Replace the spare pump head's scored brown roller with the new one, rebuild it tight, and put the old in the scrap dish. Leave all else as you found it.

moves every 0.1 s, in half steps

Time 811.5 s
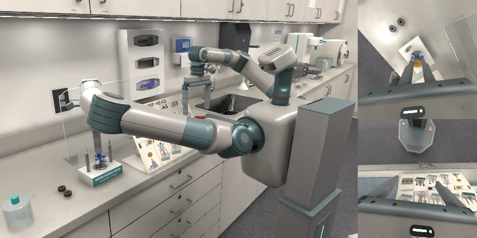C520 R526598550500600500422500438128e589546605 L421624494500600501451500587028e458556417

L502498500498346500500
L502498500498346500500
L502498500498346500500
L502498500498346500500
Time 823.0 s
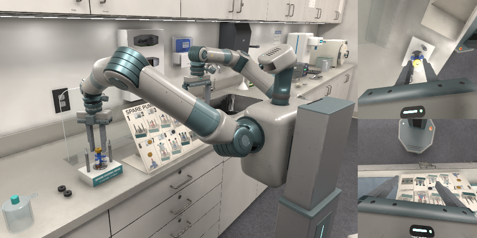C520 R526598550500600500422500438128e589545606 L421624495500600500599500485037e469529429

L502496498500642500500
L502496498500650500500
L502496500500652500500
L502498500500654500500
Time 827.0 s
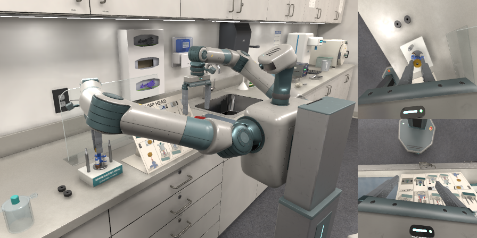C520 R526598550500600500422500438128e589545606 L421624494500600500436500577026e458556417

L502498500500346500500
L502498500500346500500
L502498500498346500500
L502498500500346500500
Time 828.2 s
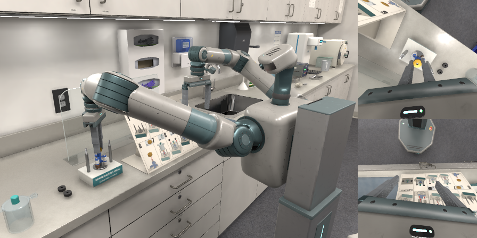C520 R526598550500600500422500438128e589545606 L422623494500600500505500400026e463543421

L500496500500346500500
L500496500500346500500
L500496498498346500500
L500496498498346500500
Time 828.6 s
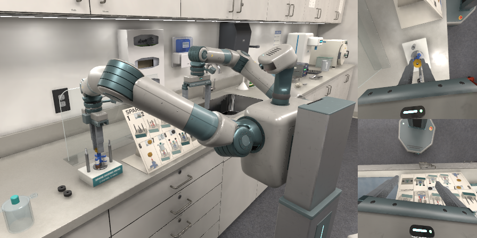C520 R526598550500600500422500438128e589545606 L422623495500600500570500429026e466536424

L500496498498348500500
L500496498498384502500
L500496498498428502500
hold
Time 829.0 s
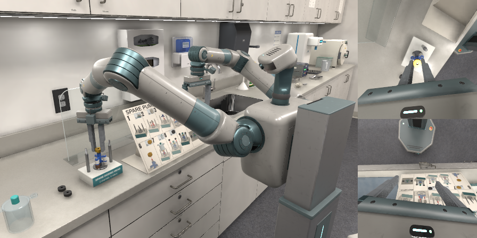C520 R526598550500600500422500438128e589545605 L421623495500600500600500491026e469529429

hold
hold
hold
L502498500500500500500
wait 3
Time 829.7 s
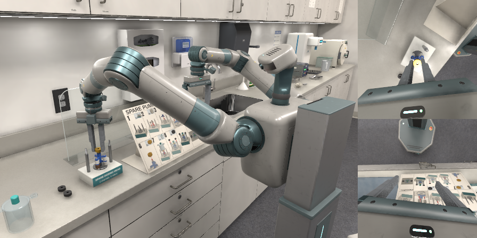C520 R526598550500600500422500438128e589545605 L421623495500600500600500494026e470528430

L502498500500500500500
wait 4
L502498500500502500511
hold
hold
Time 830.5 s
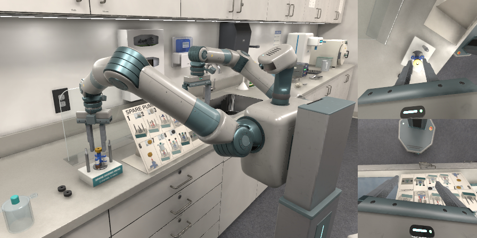C520 R526598550500600500422500438128e589545605 L421624495500600500600500495037e470528430

L504496500500500500500
L504496498500522502500
L504496498498566502500
L502496498498610502500
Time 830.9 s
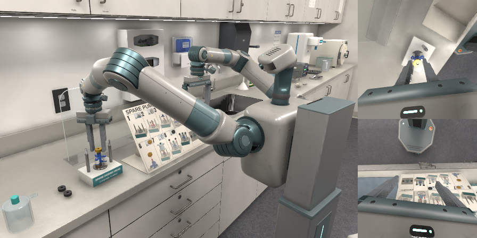C520 R526598550500600500422500438128e589545606 L421623495500600500599500490037e469529429

L502498498500638500500
L502498498500648500500
L502498498500652500500
L504498498500654500500
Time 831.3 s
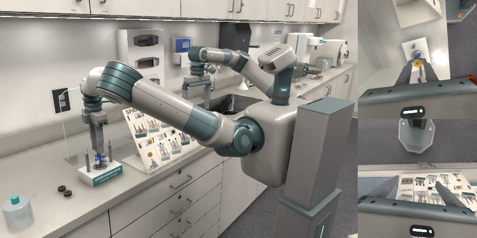C520 R526598550500600500422500438128e589545606 L421623494500600500560500420037e465537423

L504498500500654500500
L504498500500654500500
L502496500500652500500
L502498500500652500500
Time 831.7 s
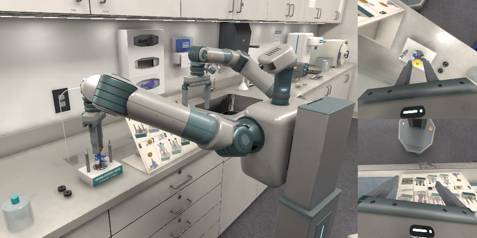C520 R526598550500600500422500438128e589545606 L421623494500600500481500402037e462545420

L502498500500652500500
L504498500500654500500
L504498500500654500500
L504496500500654502500
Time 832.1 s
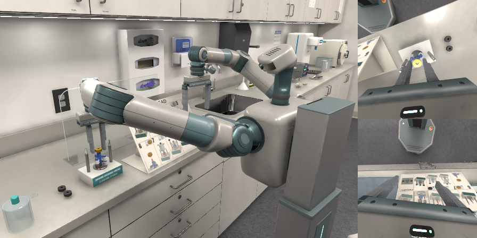C520 R526598550500600500422500438128e589545606 L421623495500600500415500447037e460550419

L504498498500654500500
L504498500500654500500
L502496500500654500500
L502498500500654500500
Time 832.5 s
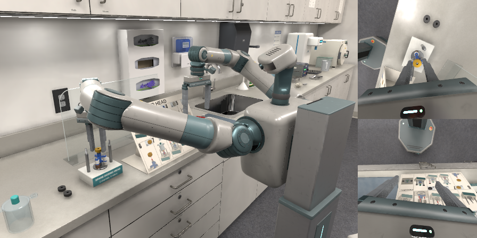C520 R526598550500600500422500438128e589545606 L421623495500600500404500528037e458554418

L504498500500654500500
L504498498500654500500
L504496500502654500500
L502496500502654500500
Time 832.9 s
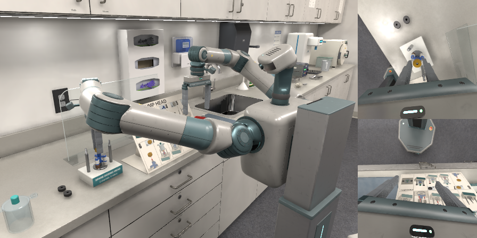C520 R526598550500600500422500438128e589545606 L421623495500600500456501590037e457556418

L504496500502654500500e492522500
L504498498500652500500
L504498500500652500500
L502498500500632500500
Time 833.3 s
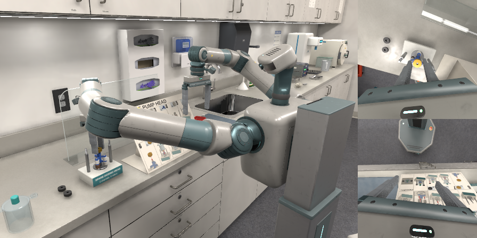C520 R526598550500600500422500438128e589545606 L421623494501600500527500596037e456559417

L504498500500590500500
hold
hold
L502498498502504500485
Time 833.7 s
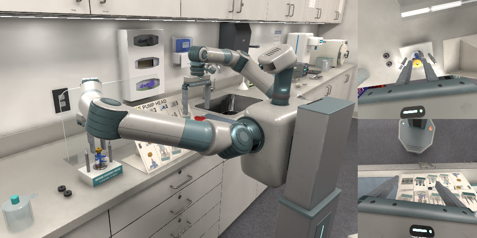C520 R526598550500600500422500438128e589545606 L421623495500600499569500572037e456560417

hold
L502496500
L502496500500500500493
L502496500500480500500
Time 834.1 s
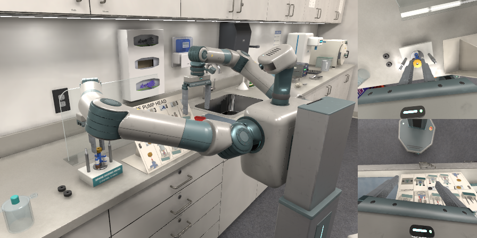C520 R526598550500600500422500438128e589545606 L421623495501600500569500572026e456560417

L502496500500436500500
L502496500500392502500e500494504
L502496500500362502500
L502496500500352502500
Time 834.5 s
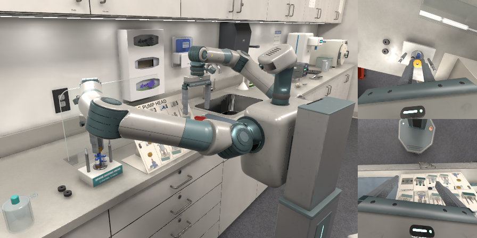C520 R526598550500600500422500438128e589545606 L421623494500600500522500598026e456559417

L502496500500348500500
L502494500498346500500
L502494500498346500500
L502494500498346500500e504482508
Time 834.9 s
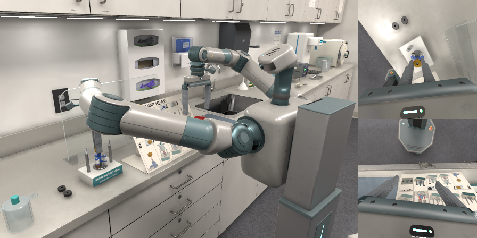C520 R526598550500600500422500438128e589545606 L421623494500600500451500587026e457556417

L502494500498346500500
L502494500498346500500
L502494500498346500500
L502494500498346500500
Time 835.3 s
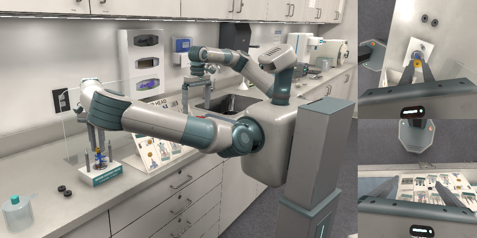C520 R526598550500600500422500438128e589545606 L421623494500600500401500513026e458554418

L502494500500346500500
L502494500500346502500
L502492500500346502500
L500492500500346500500e508470516
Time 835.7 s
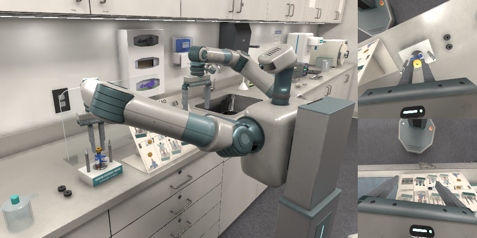C520 R526598550500600500422500438128e589545606 L421623494500600500424500435026e460549419

L500492500500346500500e508470518
L500492500500346500500
L500492500498346502500
L500492500498346502500
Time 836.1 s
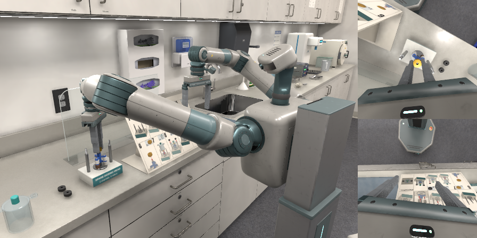C520 R526598550500600500422500438128e589545606 L421623494501600500497500400026e462544420

L500494500498346502500
L502496500500346502500
L502496500500346502500
L502494500500346502500
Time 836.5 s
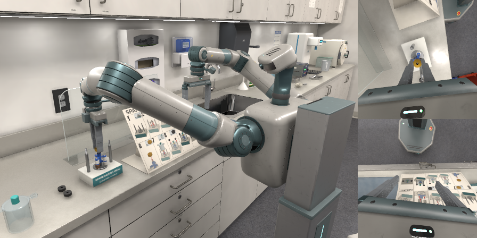C520 R526598550500600500422500438128e589545606 L421623495500600500572500430026e465537424

L502494500500346502500
L502494500500368502500
L502496500500412502500
hold
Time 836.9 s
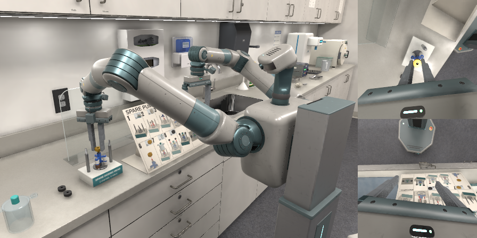C520 R526598550500600500422500438128e589545606 L421622495500600500599500489026e469529429

hold
L502496498500494500500
hold
hold
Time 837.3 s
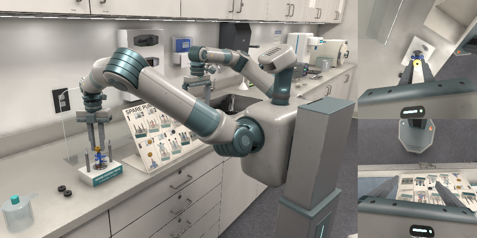C520 R526598550500600500422500438128e589545606 L421622494500600500600500494026e469529429

hold
L502468500
L502436500
L502406500
L504394498500502500500
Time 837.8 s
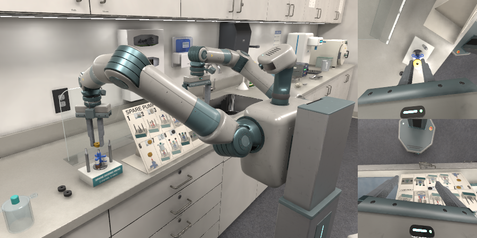C520 R526598550500600500422500438128e589545606 L421616494500600500600500494026e471526429

L502398488500512500500
L497412476500526500500
L491448456500558500500
L486484440500588500500
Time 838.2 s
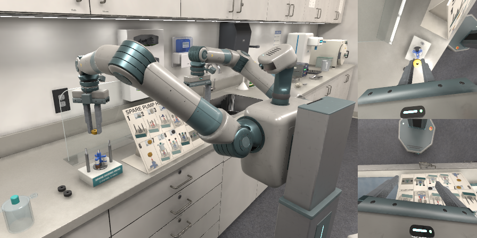C520 R526598550500600500422500438128e589545606 L420602492500600500598500482026e474524426

L482516426500614500500
L478536419500626500500
L478544415500630500500
L478548413498632500500
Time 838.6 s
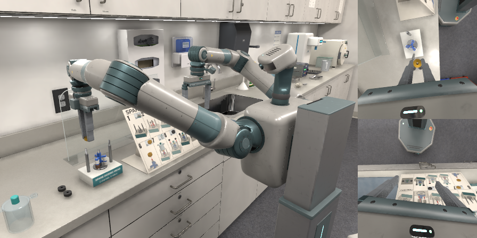C520 R526598550500600500422500438128e589545606 L417605481500600501574500433026e470537413

L478550411498632502500
L478550411498632502500
L478552411498632500500
L478552411498632500500e491600444
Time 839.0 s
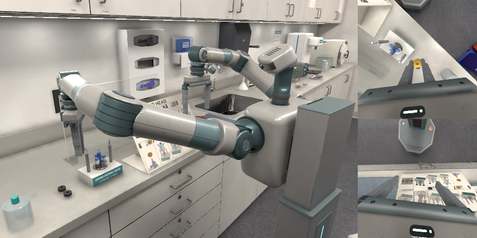C520 R526598550500600500422500438128e589545606 L413613468500600501512501401026e467553400

L480556419498632500500e493598452
L484562426498624500500
L489582444498590500500
L493600458498552500500e495588474
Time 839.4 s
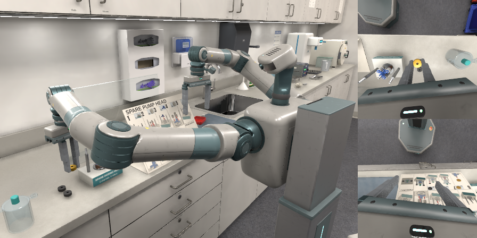C520 R526598550500600500422500438128e589546606 L409624454500600501441501419026e466570392

L497616476e500558482
L500620486
L504608494
L506592498
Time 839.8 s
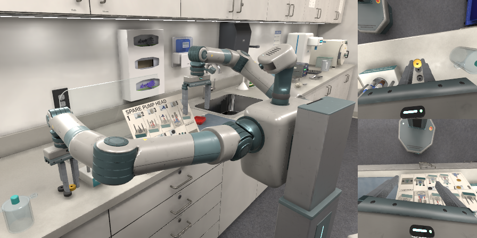C520 R526598550500600500422500438128e589545606 L408642451501600500433500425026e467577390

L504566498
L504546498
L502524500
hold
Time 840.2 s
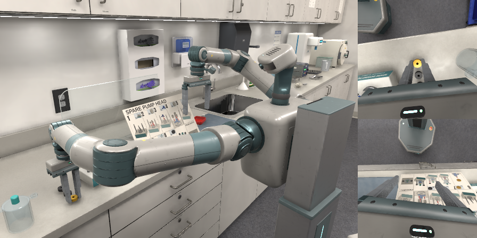C520 R526598550500600500422500438128e589545606 L408652451501600500433501425026e467578389

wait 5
L502498498
hold
hold
hold
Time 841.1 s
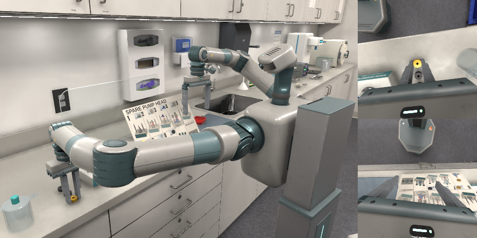C520 R526598550500600500422500438128e589545606 L408652451501600500433501425026e467579390

L504496498500500500513
hold
hold
hold
L504494500
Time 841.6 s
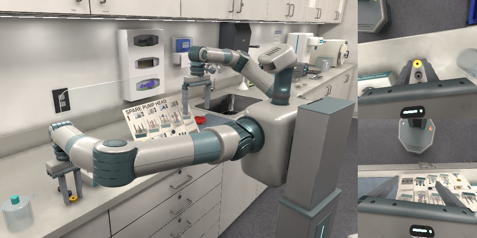C520 R526598550500600500422500438128e589545606 L408652451501600500433501425039e467578390

L504470500
L504442500
L502412500
L504396500
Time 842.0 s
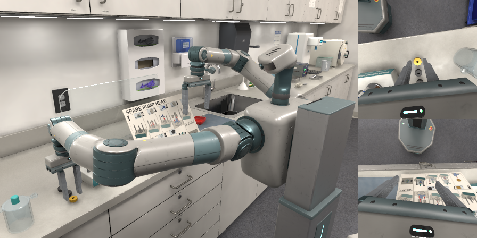C520 R526598550500600500422500438128e589545606 L408646451501600500433501425039e467578390

L504388502e498474510
L506388508500500500486e500446516
L513390524500506500500e501416528
L519394550500514500500
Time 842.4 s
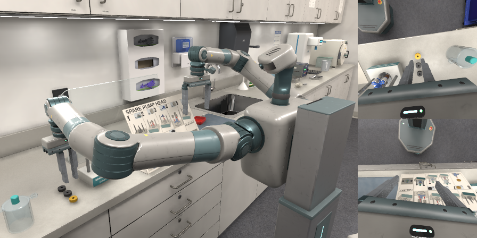C520 R526598550500600500422500438128e589545606 L408629452501600500433500425025e467571391

L528404581500522500500
L535412609500528500500
L541420629500532500500
L544424637502534500500
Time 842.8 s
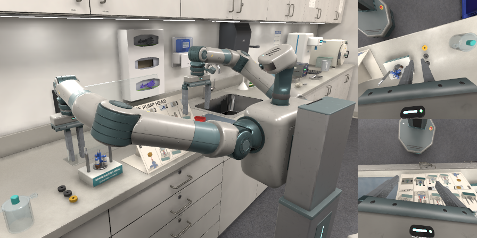C520 R526598550500600500422500438128e589545606 L412614466501600499424500435025e466554401

L546426639502536500500
L544436635502534500500
L539470615502530500500
L532510591504524500500
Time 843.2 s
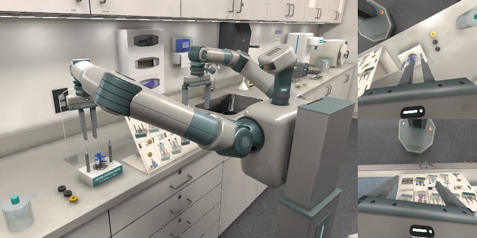C520 R526598550500600500422500438128e589545606 L419604487500600499414500450025e466540417

L521540555
L511552528
L504538510502502500500
L504522502
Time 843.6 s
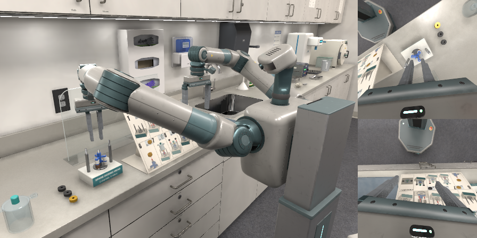C520 R526598550500600500422500438128e589545605 L421611494501600500411501455025e464541421

hold
hold
hold
hold
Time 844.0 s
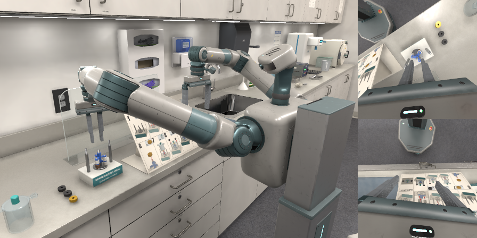C520 R526598550500600500422500438128e589545606 L421612494501600500411501455025e463542421

L504514498
L506534498500500502500
L506556498
L504568500
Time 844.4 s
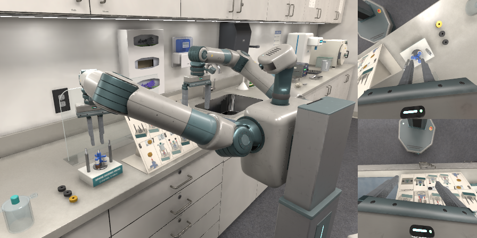C520 R526598550500600500422500438128e589545606 L421617494500600500410500455025e463543420

L504568500
L504558500
L504540500
L504526500
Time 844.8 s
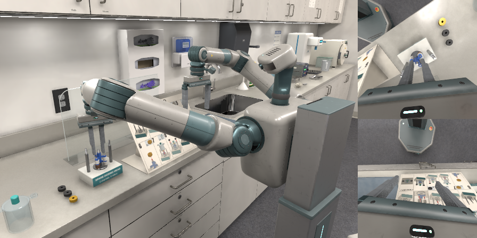C520 R526598550500600500422500438128e589545606 L421626494500600500411500455025e461547420

hold
L502506500500500500484
hold
L502498498
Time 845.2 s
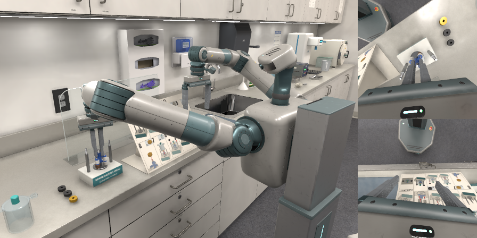C520 R526598550500600500422500438128e589545606 L421629494500600500411500455014e460548420

hold
L502498498500500502494
hold
hold
hold
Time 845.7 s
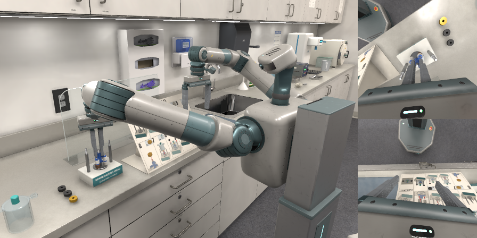C520 R526598550500600500422500438128e589545606 L421629494500600500410500455014e461548420

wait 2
L504470500
L504440500
L504408500
L504394500500500500500
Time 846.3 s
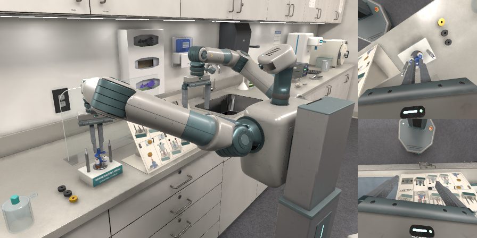C520 R526598550500600500422500438128e589545606 L421622494499600500411499455014e462545419

L504388500
L502392496500498498500
L493408476500494500500
L483432450500490500500
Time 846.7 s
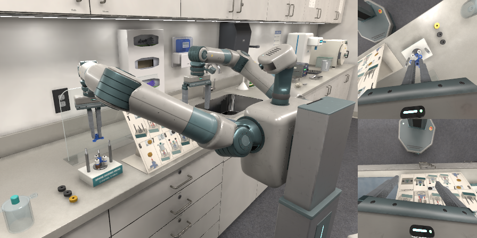C520 R526598550500600500422500438128e589545606 L421606494500600500411500455014e465539420

L468478417500484500500
L457522389500478500500
L449556371498474500500
L444572363498474500500
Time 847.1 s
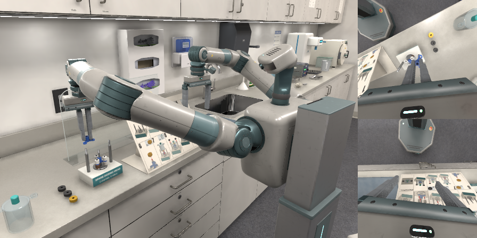C520 R526598550500600500422500438128e589545606 L415606479500600501416501446014e466545410

L444576361498474500500
L446578361498474500500
L446578361498472502500
L448580363496472502500
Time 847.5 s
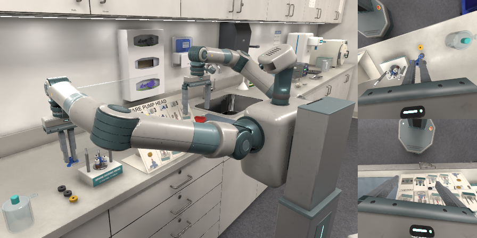C520 R526598550500600500422500438128e589545606 L407616460500600501423501436014e466561397

L453588379496476502500e501602454
L463598403496480500500e503576468
L478608437e505550478
L491612462
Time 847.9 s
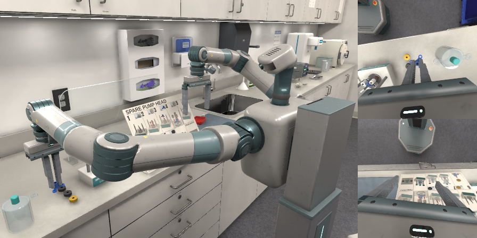C520 R526598550500600500422500438128e589546606 L399631442500600501432501426014e467575391

L500600482
L502584492
L502562498
L502544500
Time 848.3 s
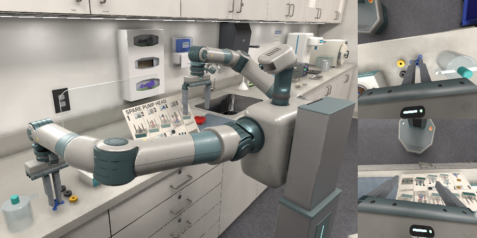C520 R526598550500600500422500438128e589546606 L398646439500600499433500425014e467577389

L504524500
L504510500
hold
hold
